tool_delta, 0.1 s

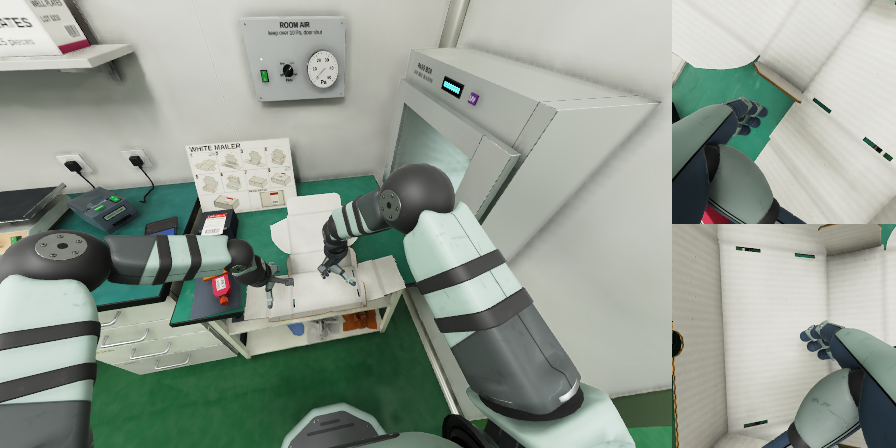R 12 614 349, 45 80 -40, -60 60 53, 81, tips 13 -31 89, 18 110 90, 4 110 91, -11 111 88. L -189 634 336, 3 97 -24, 9 -24 -97, 81, tips 13 31 89, 18 -110 90, 3 -110 91, -10 -111 88. Base. Camera 1491, 0 72 70, 100 0 0

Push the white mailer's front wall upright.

R501503502501500500500t501500501i500500501m500500500r500500500 L500516488500499500500t500500500i499499500m500500500r500500500 B500500500
